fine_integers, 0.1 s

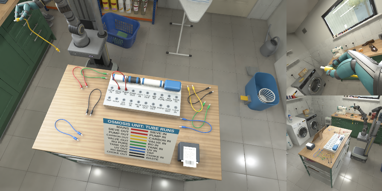R 497 0 559, 97 0 -24, 0 -100 0, 3, tips 16 28 105, 16 49 107, 6 38 53. Base. Camera 1133 722 1191, -45 -6 -89, -16 99 2
49669,2,55900,24672,-27,19376,276,1584,2784,10519,1554,4883,10697,562,3757,5289,0,0,0

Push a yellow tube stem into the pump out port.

49613,75,55917,24660,-18,19368,0,1645,4165,10101,1533,3466,10216,562,3760,5283,198,2134,0
